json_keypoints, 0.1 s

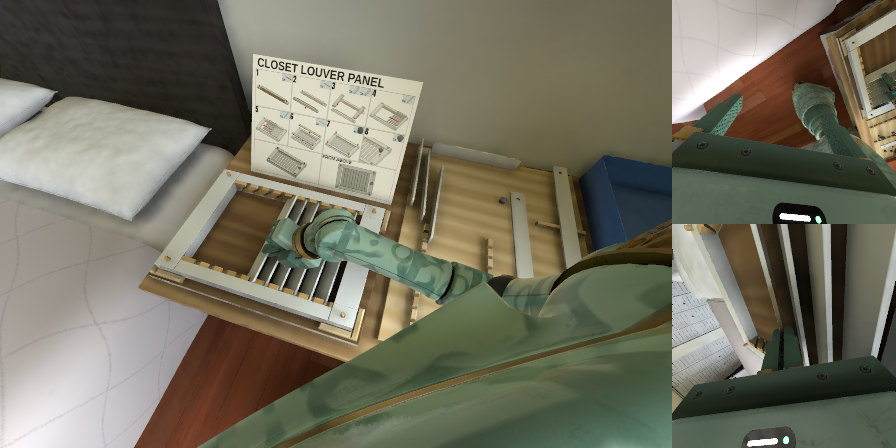R 455 -46 838, 53 52 -67, -47 -47 -74, 4. L 392 413 1248, 0 0 -100, 0 -100 0, 110. Base. Head -28 56. Camera 118 -33 1394, 49 -26 -83, -47 -88 0
{"right": {"points": [390.7, -108.5, 918.0, 460.4, -40.6, 846.8, 449.1, -51.7, 829.1]}, "left": {"points": [392.1, 412.7, 1367.7, 391.8, 347.9, 1247.5, 391.9, 477.9, 1247.8]}, "base": [0.0, 0.0, 0.000], "head": [-0.488, 0.978]}

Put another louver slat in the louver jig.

{"right": {"points": [393.0, -105.9, 916.1, 466.2, -34.4, 850.5, 447.9, -52.6, 821.7]}, "left": {"points": [392.2, 412.7, 1367.6, 391.9, 347.9, 1247.5, 392.0, 477.9, 1247.8]}, "base": [0.2, 0.0, 0.000]}
